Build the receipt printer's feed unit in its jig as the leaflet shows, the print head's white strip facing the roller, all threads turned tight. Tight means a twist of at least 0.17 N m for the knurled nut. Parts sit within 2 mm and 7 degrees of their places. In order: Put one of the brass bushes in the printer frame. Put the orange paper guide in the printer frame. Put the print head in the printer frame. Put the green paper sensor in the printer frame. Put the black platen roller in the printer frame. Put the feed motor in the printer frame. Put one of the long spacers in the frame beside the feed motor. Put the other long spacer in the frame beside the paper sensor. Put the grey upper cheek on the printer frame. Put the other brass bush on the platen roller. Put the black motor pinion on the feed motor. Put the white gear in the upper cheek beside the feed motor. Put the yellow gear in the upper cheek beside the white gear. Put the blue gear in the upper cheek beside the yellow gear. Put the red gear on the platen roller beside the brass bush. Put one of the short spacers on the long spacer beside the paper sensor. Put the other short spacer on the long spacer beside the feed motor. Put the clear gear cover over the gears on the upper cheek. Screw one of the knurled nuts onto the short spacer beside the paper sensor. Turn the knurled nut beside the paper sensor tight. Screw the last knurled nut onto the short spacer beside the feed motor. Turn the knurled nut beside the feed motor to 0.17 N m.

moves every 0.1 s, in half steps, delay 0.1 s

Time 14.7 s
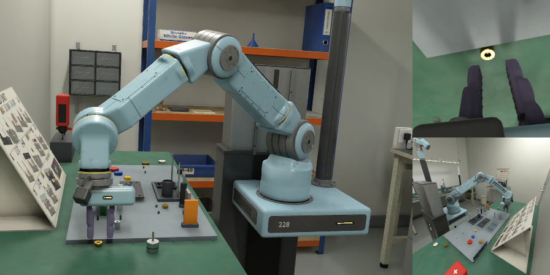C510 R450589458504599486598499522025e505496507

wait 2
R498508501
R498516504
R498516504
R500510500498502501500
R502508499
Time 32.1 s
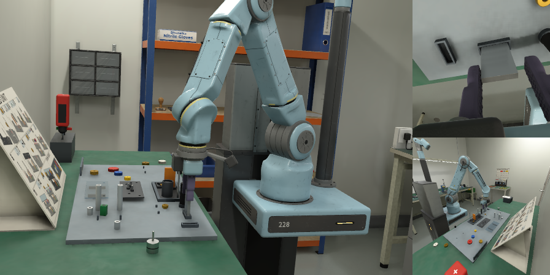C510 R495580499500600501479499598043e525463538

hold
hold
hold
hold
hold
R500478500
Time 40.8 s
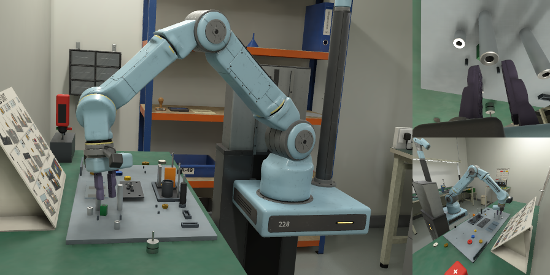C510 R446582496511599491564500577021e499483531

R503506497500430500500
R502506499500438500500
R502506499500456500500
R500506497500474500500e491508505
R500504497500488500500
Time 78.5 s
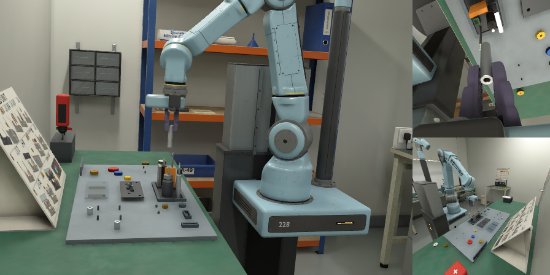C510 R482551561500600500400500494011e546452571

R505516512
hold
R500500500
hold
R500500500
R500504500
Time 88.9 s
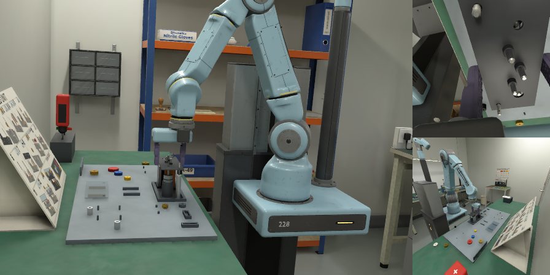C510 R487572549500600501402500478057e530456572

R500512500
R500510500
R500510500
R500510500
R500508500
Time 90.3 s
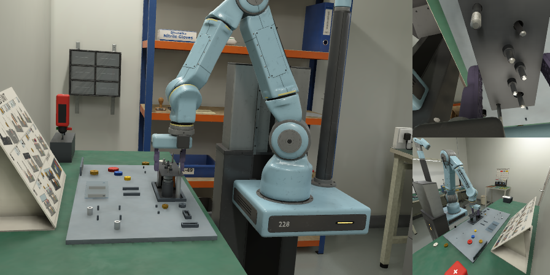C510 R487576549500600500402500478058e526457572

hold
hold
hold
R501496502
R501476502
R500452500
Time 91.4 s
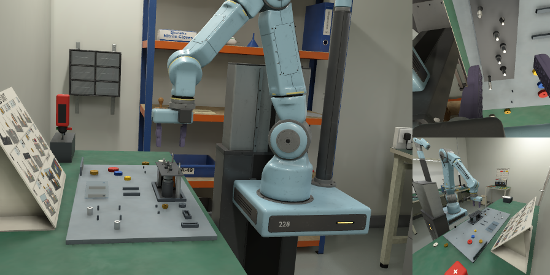C510 R486557542499600500405500468046e542452569

R490514415500462497500
R488556429500468500500
R492590440498472501500e395540483
R494606448500476500500
R493606454500480500500
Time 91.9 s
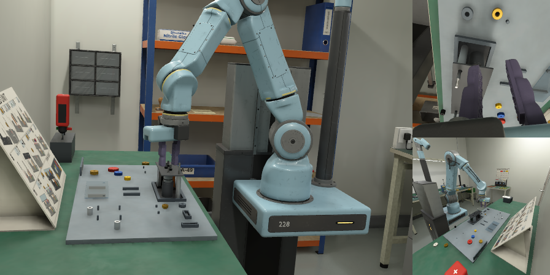C510 R483569522500600501420501440025e524458565

R498590466498486501500
R500566484498492501500
R500536497
hold
hold
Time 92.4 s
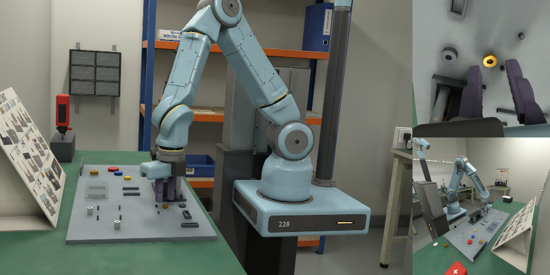C510 R482587516500600501426501432025e507468556

hold
R500508500
R500516500
R500516500
R500512500
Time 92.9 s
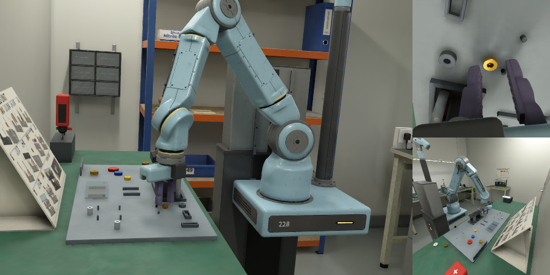C510 R482589516500600501426500432025e506469555

R499508498
R499508498
hold
R500502500
hold
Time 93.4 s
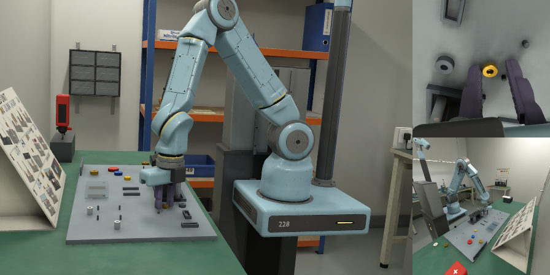C510 R482590516500600501426500433025e505470554

R499500498500500500483
hold
R500500500
hold
hold
hold
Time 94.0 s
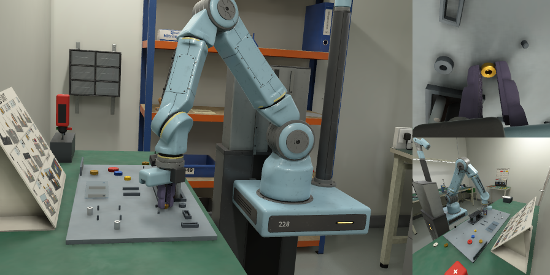C510 R482591516500600501426500432015e505470554

hold
hold
R499476506
R499448514
R495420532
R493406548
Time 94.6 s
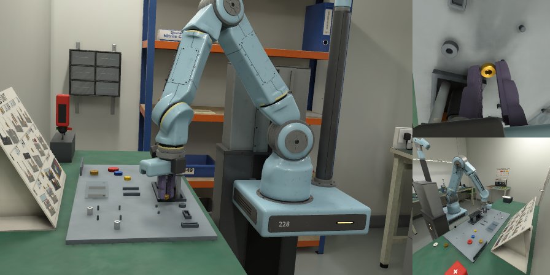C510 R482583518500600501426500432015e508467557

R492408566
R491426580
R486452600
R486474612e542484548
R486492612
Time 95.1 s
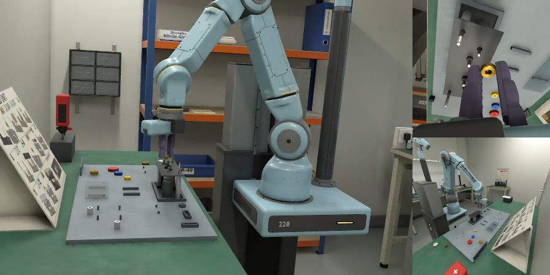C510 R479564540500600500426500433015e527457571

R487502601
R492516566
R495526535
R497520513
hold
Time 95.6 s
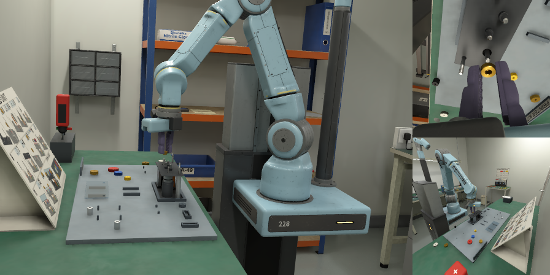C510 R477567559501600500426501433015e530456580

R500500500
hold
hold
R500504500
R498510501
R498512501
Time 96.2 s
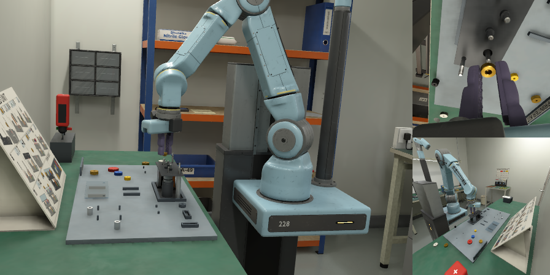C510 R477568559500600501426500433015e529457580

R499510498
R500510500
R500510500
R500510500
R500510500
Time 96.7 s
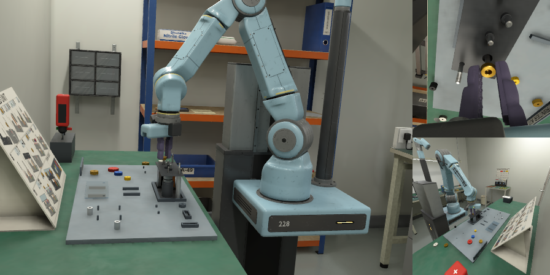C510 R477570559500600500426500433015e526458581

R500512500
R502512499
R502510499
R500510500
R500508500
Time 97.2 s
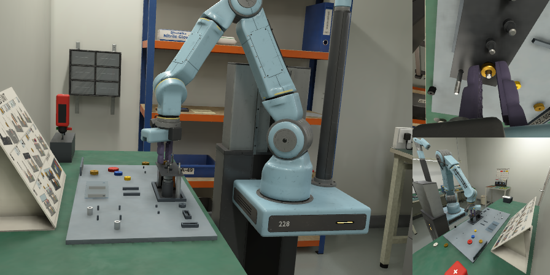C510 R477573559500600501426501433015e524459581

R500504500
R500502500
hold
hold
R500500500
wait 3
R500500500500500500510
R500500500500500500505
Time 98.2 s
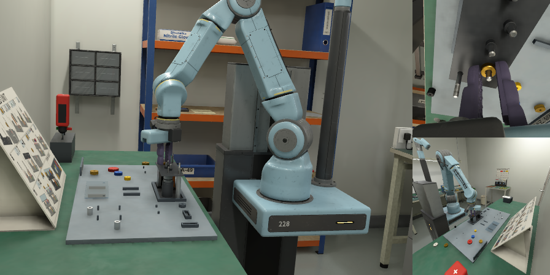C510 R477574559500600500426500433015e523459581

hold
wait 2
R500498500
R500488500
R500470500
R502452506
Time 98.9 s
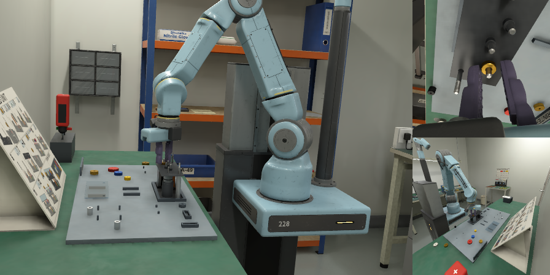C510 R477572559500600500426500432020e524459581

R504438515500504500500
R509442529500512500503
R513470554500522500500
R519506573499528498500
R520538584499530498500
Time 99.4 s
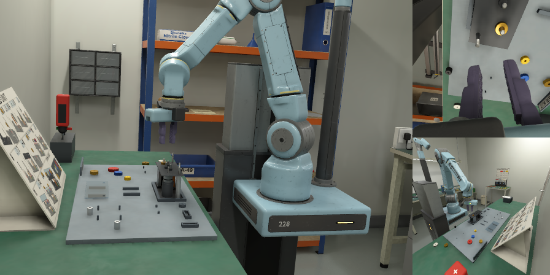C510 R479561568500600500419500442023e537454579

R523558587500532500500
R523566587500534500500
R523566585502534499500
R522566583502532499500
R518560568501526502500e465524549
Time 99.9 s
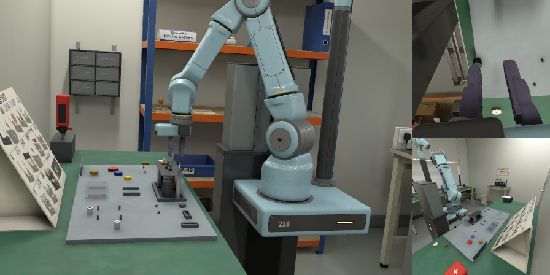C510 R486576591501600500405501469023e532457589

R512550542501516502500
R504536517
R501518504
R501504502500500500500
hold
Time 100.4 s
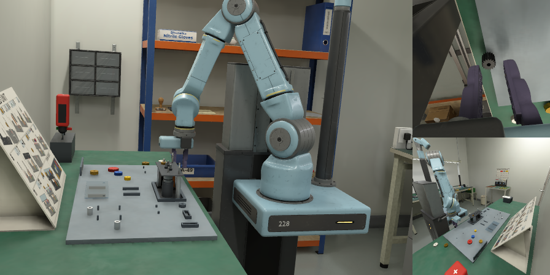C510 R488586599500600500402500478023e524462597

hold
R500508500
R500518500
R500518500
R499512498
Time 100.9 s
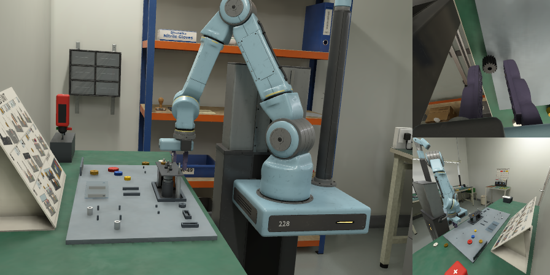C510 R488589598501600500402501478023e523463597

R500508500
R497508500
hold
hold
R500500500
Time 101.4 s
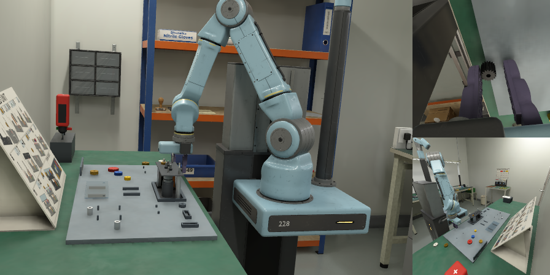C510 R488590598501600500402500478023e520464597

R500500500500500500484
hold
hold
hold
hold
hold
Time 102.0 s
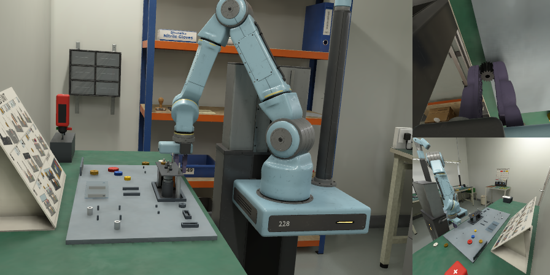C510 R488590598501600500402501478012e520464597

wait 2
R500480497
R500458490
R496440464
R495432437
R495428421
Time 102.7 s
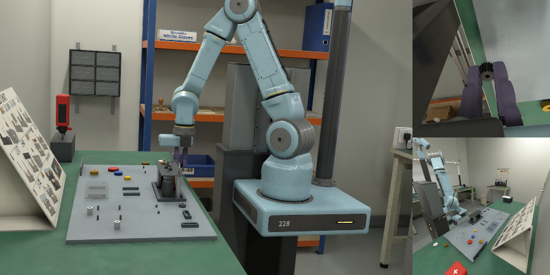C510 R487583595500600500402500478012e527460594

R494426417
R491426414
R492428411
R492444411
R492466408
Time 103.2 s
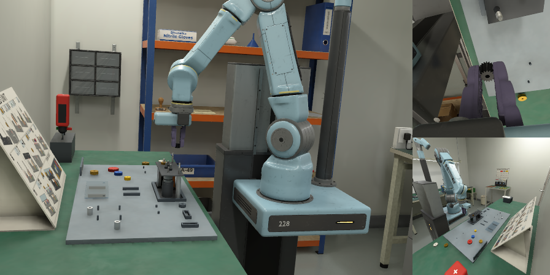C510 R485563573500600500402500478012e541452577

R491494401
R490514394
R489526398e444516492
R493530410e441518491
R496532439
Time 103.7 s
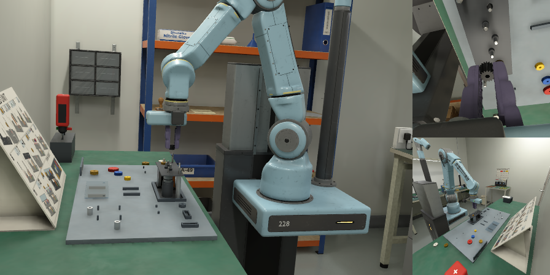C510 R482561546501600501402501478012e535454572

R497532468
R500522490
hold
hold
hold
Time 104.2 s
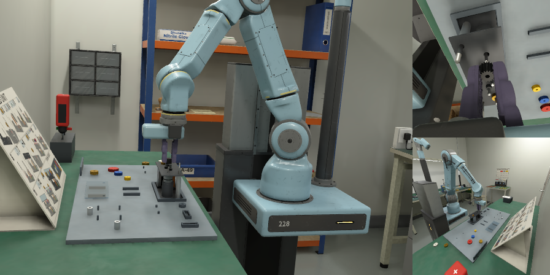C510 R482568537500600500402500478012e527457570

hold
R500506500
R498510501
R498512501
R500510500
R500510500
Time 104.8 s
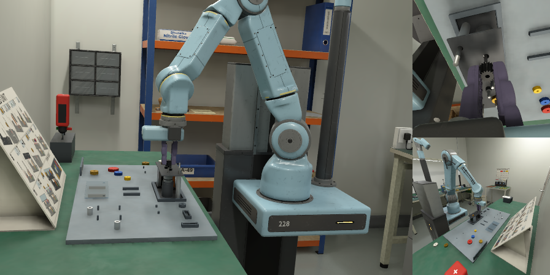C510 R482569538500600500402500478012e525457570

R500508500
R500510500
R500510500
R500512500
R501510502
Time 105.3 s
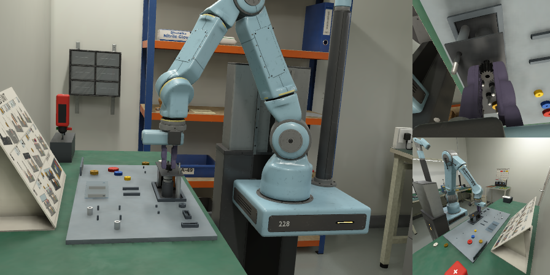C510 R481572537500600500402500478012e523458570

R500508500
R500504500
R500502500
hold
hold
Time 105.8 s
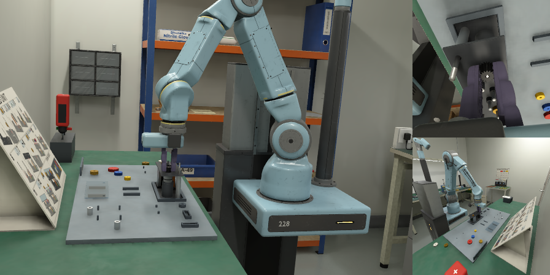C510 R482573537500600500402500478012e522459569

R500502500500500500510
R500502500500500500505
hold
hold
R500498500
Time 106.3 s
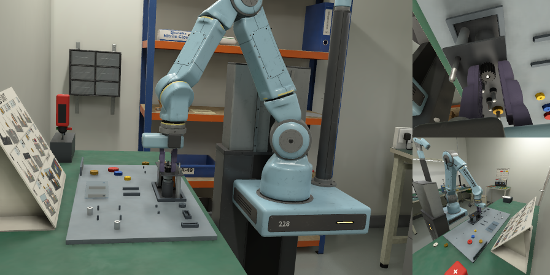C510 R482574537500600500402500478017e521459569

R500494500
R501482502
R501460502
R498450520500506500500
R494452549500516500500
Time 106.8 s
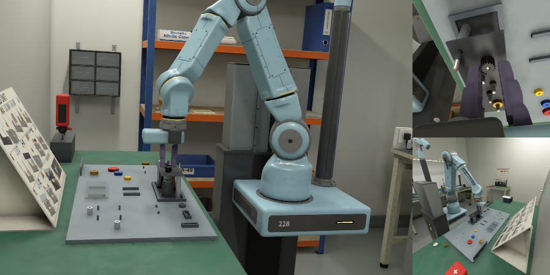C510 R482569538500600500402500478017e526457570

R493468555500516500500
R496486529e522494498
Re507498486
R499500498
Re504498483
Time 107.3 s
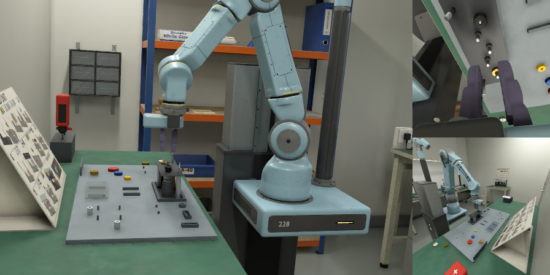C510 R481562546500600500401500487017e534454570

hold
R502500499500500500500e506498482
Re506498482
hold
Re503500485
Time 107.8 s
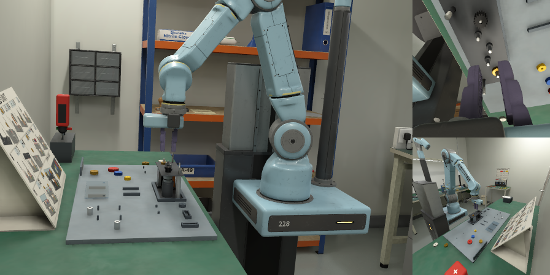C510 R481562546500600500401500487017e535454566

R498500501500500500518
R496490529500510500500
R489478581500526500500
R486484615500534500500
R487504622500536500500
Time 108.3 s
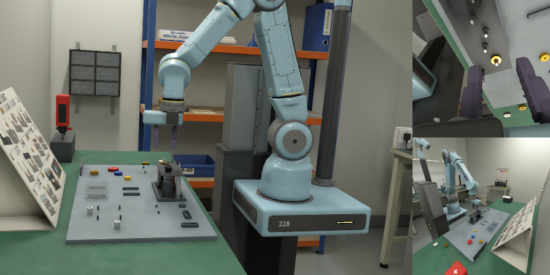C510 R480560554500600500400500496035e538453566

R485524624500536500500
R486536621502536499500
R485544616502536499500
R486548618500536500500
R486546618501534502500
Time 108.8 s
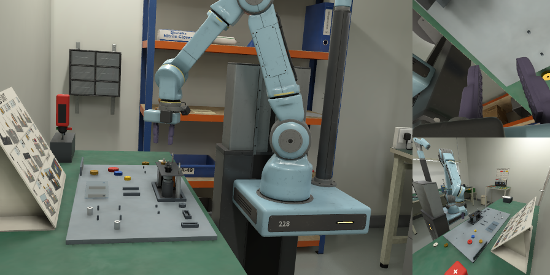C510 R476566587501600500405501530035e530455575

R486544615501534502500
R485544616500536500500
R486546618500536500500
R486546615503534500500
R487542610503532500500
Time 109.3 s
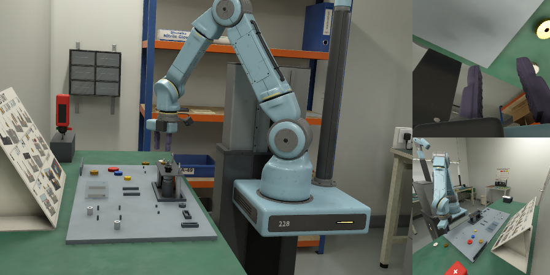C510 R473579619501600499420501559035e516464590

R489542587500526500500
R494542549500514500500e467536530
R495530519501506502500e475522510
R497514505
hold
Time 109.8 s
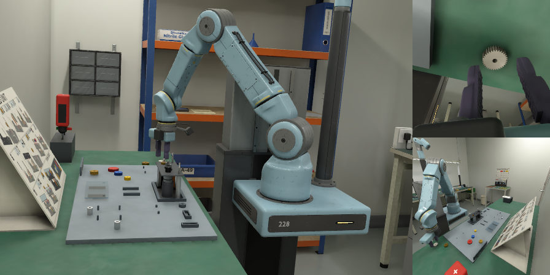C510 R471589637501600500432501574035e507474601

hold
hold
hold
R502508499
R500514497
R499514498
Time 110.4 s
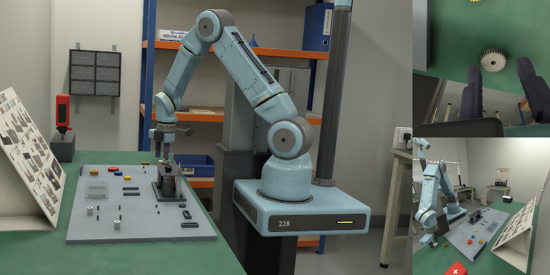C510 R471590637500600500432500574035e506475602

R500510500
R501510502
R498510501e490508498
hold
hold
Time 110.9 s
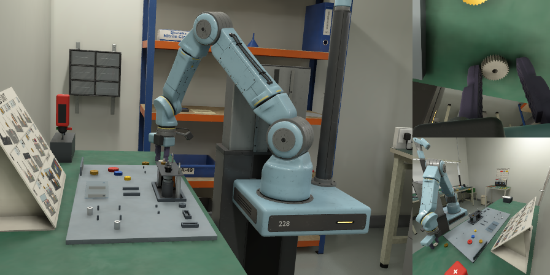C510 R471593638500600500432500574035e504477602

hold
R500500500500500500481
hold
hold
hold
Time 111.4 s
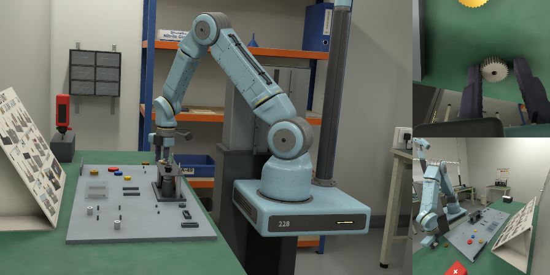C510 R471594638500600500432500574028e504477602

hold
hold
hold
R500500500500500500490
hold
hold
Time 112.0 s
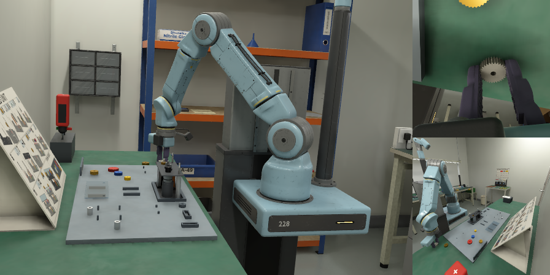C510 R471594638500600500432500574024e504477602

hold
hold
R501480494
R503460485500496500500
R507450452500488500500
R512452420500480500500
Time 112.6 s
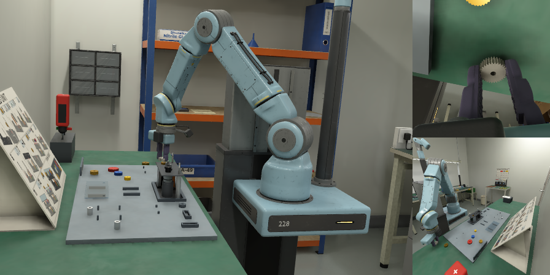C510 R471589636500600500432500573024e506474600

R515452399500474500500
R517456395499472498500
R516458394499472498500
R516456391499472498500
R518456389500470500500
